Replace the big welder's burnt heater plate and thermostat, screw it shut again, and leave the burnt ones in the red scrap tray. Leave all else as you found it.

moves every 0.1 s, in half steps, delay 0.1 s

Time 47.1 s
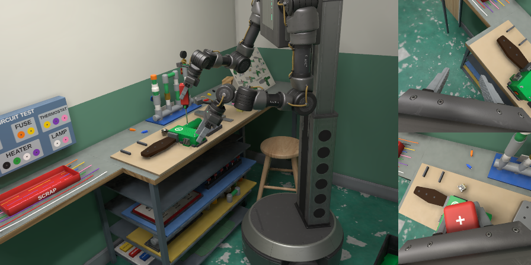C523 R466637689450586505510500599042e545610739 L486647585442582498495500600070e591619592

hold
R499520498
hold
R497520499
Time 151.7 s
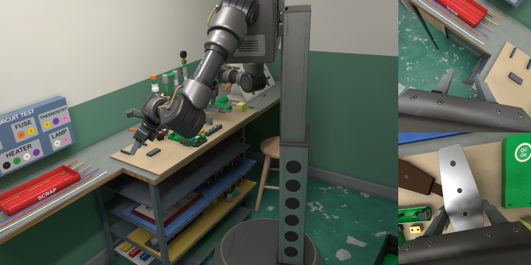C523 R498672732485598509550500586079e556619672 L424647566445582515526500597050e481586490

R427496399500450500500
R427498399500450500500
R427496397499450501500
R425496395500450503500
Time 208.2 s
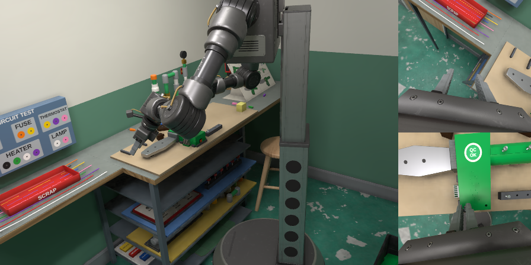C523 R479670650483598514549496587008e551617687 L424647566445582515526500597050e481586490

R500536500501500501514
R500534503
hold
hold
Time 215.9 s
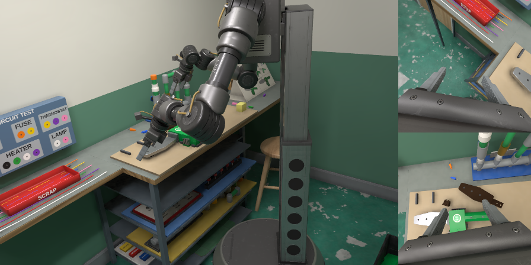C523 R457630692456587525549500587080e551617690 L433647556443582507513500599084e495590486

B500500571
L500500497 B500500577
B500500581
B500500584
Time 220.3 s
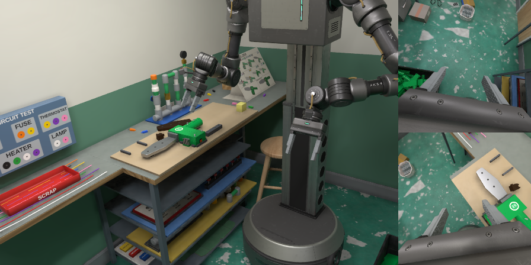C523 R474630628455587478457500590080e528617700 L572647530462582457426500567084e670590543

B500500420
B500500416
B500500414
R500500500 B500499412
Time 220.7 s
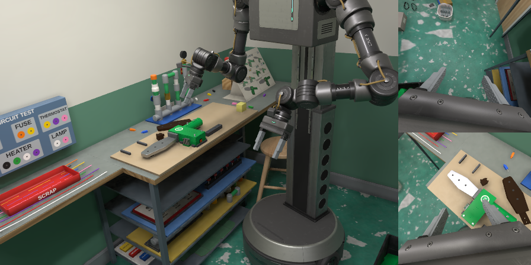C523 R470630655451587488476500597080e538617717 L547647539454582466441500581084e642590532

L500500500500502500500 B500499413
B500499416
B499499419
B500499422
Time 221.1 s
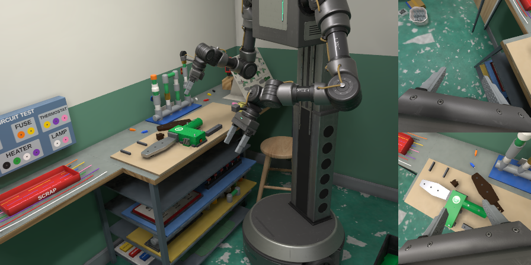C523 R473630692450587502504500600080e554617731 L515647560446582480466500594084e609590527

B500499428
B500499435
R499500498 B499499440
B500499449
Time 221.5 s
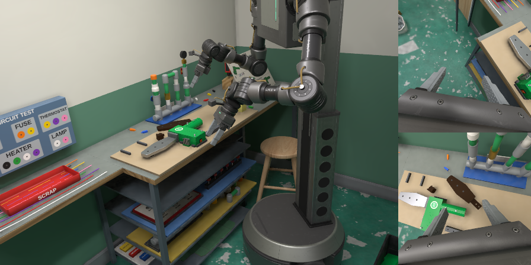C523 R481630716451587511522500598080e569617741 L499647578444582490483500599084e581590529

L502498499 B500499457
B500499467
R499500498 L501500497 B499499477
B499499486
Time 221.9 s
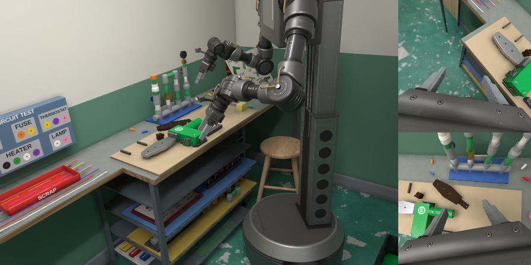C523 R490630732453587517535500594080e580617745 L488647593443582498497500600084e564590533

R500500496500498500500 L502500496500498500500
hold
R499500498
hold
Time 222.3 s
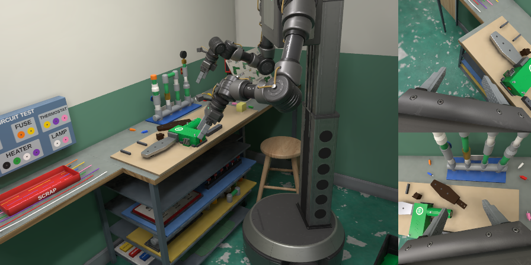C523 R491630733453586518536500593080e582617745 L487647595443582498498500600084e561590534

hold
hold
R513492537502516503500 B500500500
R524484576504534507500
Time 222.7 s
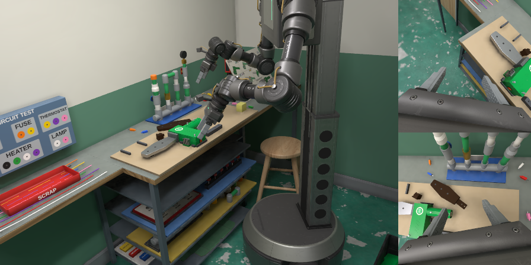C523 R491630733453587518536500593080e582617745 L487647594443582498498500600084e561590534

R537478613506548510500
R541478624506552510500
R544476629508556509500
R544474629508558509500
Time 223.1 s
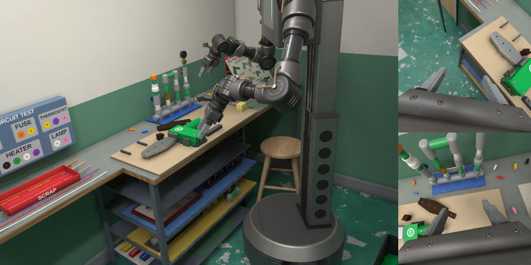C523 R497626754456583535562500579080e586613758 L487647595443582498498500600084e561590534

R545474627510556508500
R547476626511556507500
R546478628513556506500
R545478631512558505500
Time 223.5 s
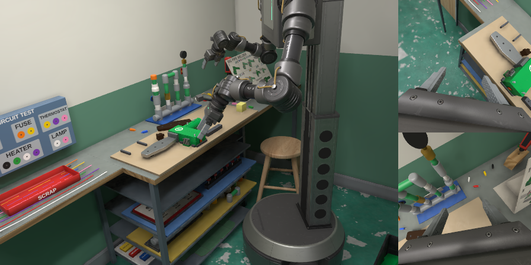C523 R505622775466579551583500555080e591608771 L487647594443582498498500600084e561590534

R542480629508554502500e506478534
R541482627503550501500e503486521
R537484625497544499500e499496505
R535488626492540498500
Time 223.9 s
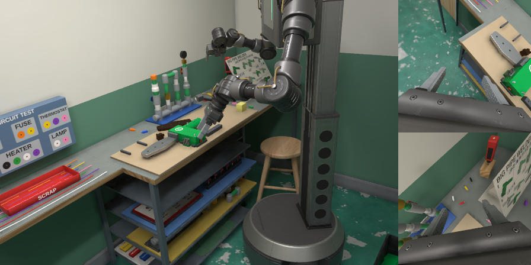C523 R514618802487575565598500519080e592603778 L487647595443582498498500600084e561590534

R531490623487536498500
R530492624486536499500
R527494624487536501500
R525494625487538501500
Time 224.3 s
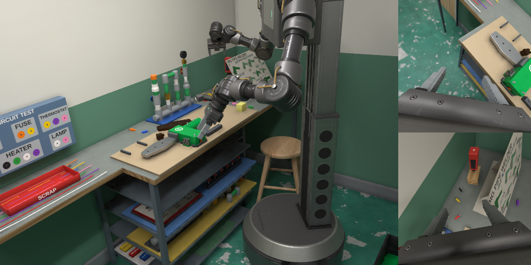C523 R520616826503580559600500494080e588603778 L487647594443582498498500600084e561590534

R526500622487536501500
R528508621486536504500
R529530615490530503500
R532550609494524501500
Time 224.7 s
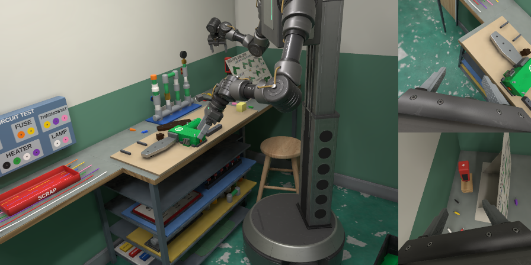C523 R525616849515586549595500470080e580599784 L487647594443582498498500600084e561590534

R534574596497516499500
R534586585498512501500
R528584567501508502500
R523570554501506502500
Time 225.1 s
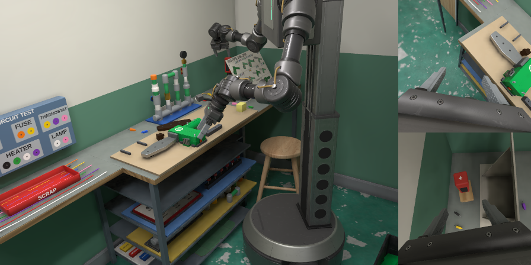C523 R532630866521587545591500459080e578594790 L487647595443582498498500600084e561590534

R514544531
R505522513500500500500
hold
hold
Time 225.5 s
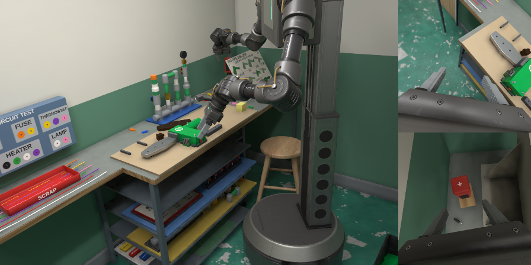C523 R534637872521587545590500457080e577592792 L487647595443582498498500600084e561590534

hold
hold
R513516525
R523534551
R531552568
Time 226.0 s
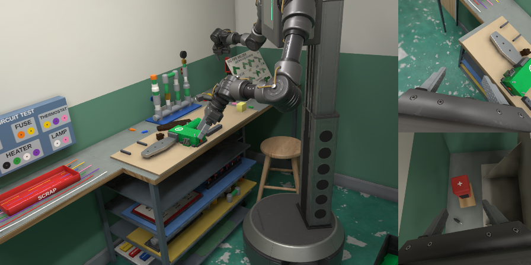C523 R535638873521587545590500457080e577592792 L487647594443582498498500600084e561590534

R529560564
R527562556
R521552548
R513534530
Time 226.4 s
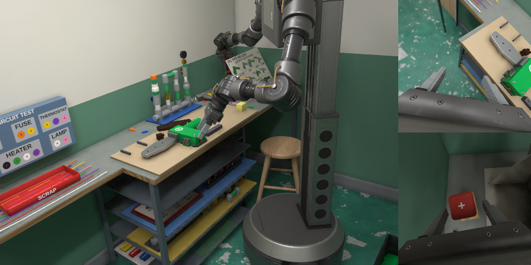C523 R540648885521587545590500457080e571585797 L487647595443582498498500600084e561590534

hold
hold
hold
hold
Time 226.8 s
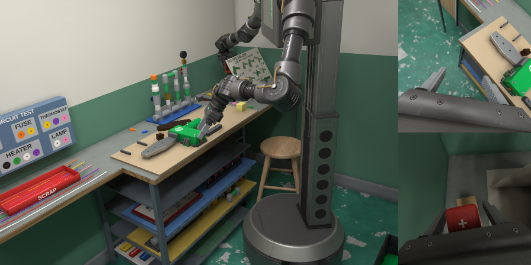C523 R542653889521587545590500457080e567580800 L487647595443582498498500600084e561590534

R500500500500500500460
R500500500500500500460
R500500500500500500460
R500498500500500500460
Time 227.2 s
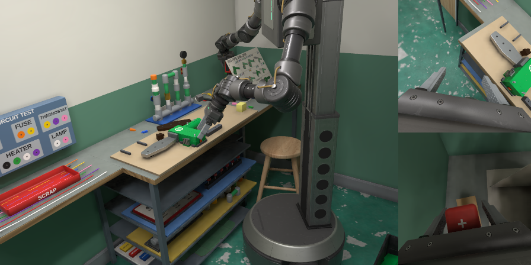C523 R542653889521587545590500457070e567580800 L487647595443582498498500600084e561590534

R501498497500500500460
R499498498500500500460
R500500500500500500490
R500500500500500500490
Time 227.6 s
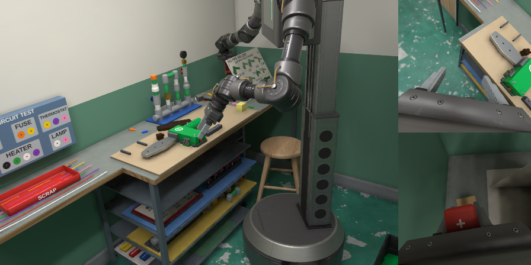C523 R542653889521587545590500457042e567581800 L487647595443582498498501600084e561590534

R500500500500500500490
hold
hold
hold
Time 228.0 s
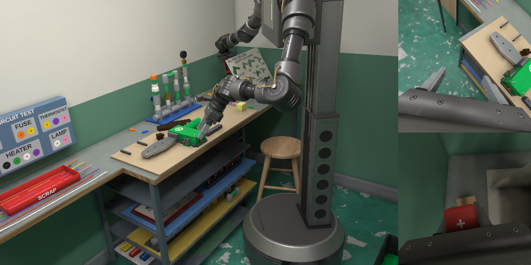C523 R542653889521587545590500457042e566580800 L487647594443582498498500600084e561590534

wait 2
R501474497
R502448499
R500422500
R502414499
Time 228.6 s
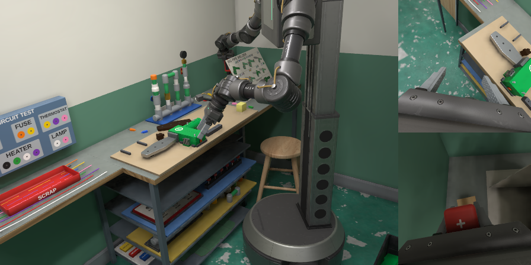C523 R542649889521587545591500458042e570582799 L487647595443582498498501600084e561590534

R499418498
R496434493
R481454472502498499500
R464470443503494498500
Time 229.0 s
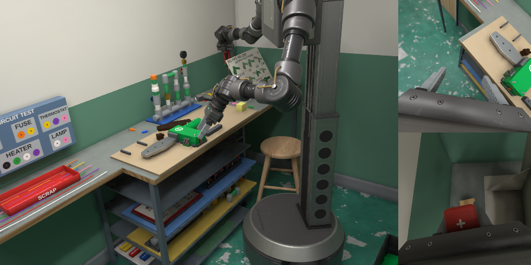C523 R542636888521587545591500457042e574583799 L487647594443582498498500600084e561590534

R447474415505490497500
R437472402508486498500
R434470397508486498500
R433472395508486498500
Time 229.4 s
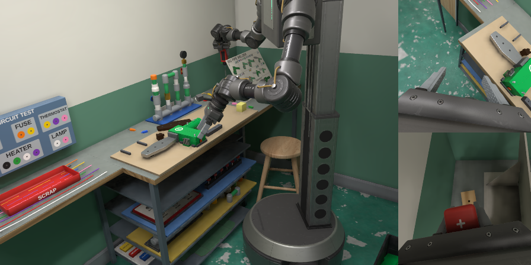C523 R535630878520585548592500461042e577590794 L487647595443582498498501600084e561590534

R436474396506488499500
R440478396505486497500
R445482391506482499500e505522476
R453484386508476498500e513524476
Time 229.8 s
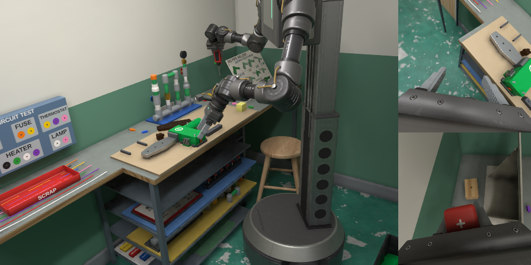C523 R521625856516582555596500471042e579594789 L487647595443582498498501600084e561590534

R463490383511466498500e530524473
R472494379511456498500e547520477
R480500380512450500500e559514481
R486504378512448500500e563506493
